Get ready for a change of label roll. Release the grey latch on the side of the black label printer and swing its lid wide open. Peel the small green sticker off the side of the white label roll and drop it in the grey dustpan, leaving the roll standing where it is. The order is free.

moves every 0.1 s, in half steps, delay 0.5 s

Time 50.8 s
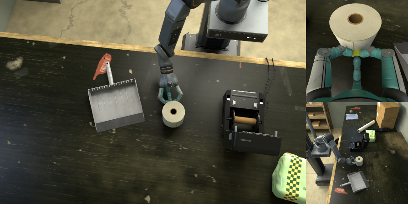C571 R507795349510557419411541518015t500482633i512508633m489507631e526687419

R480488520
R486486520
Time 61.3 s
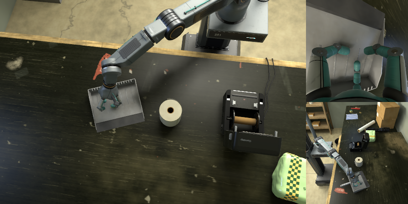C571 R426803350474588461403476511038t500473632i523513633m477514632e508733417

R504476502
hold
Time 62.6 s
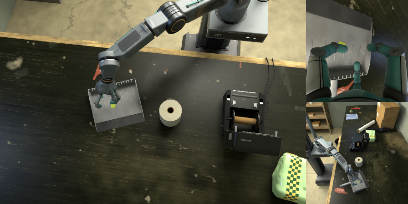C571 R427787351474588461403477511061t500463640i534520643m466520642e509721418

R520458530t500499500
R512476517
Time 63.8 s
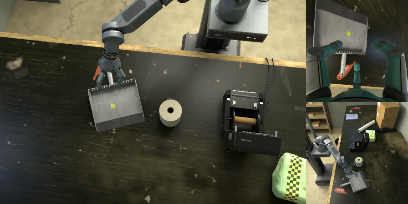C571 R436762365474588461403476511080t500452647i542524647m459524646e518688428

hold
hold
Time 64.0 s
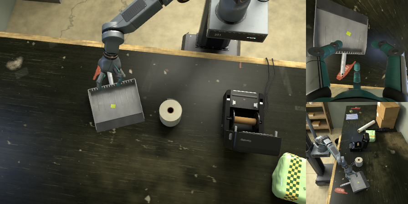C571 R436762365474588461403476511080t500452647i542524647m459524646e518688428

hold
hold
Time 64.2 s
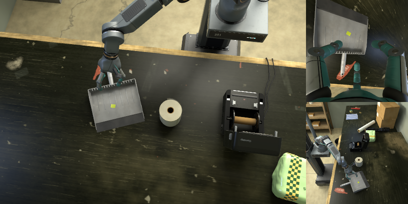C571 R436762365474588461403476511080t500452647i542524647m459524646e518688428

done
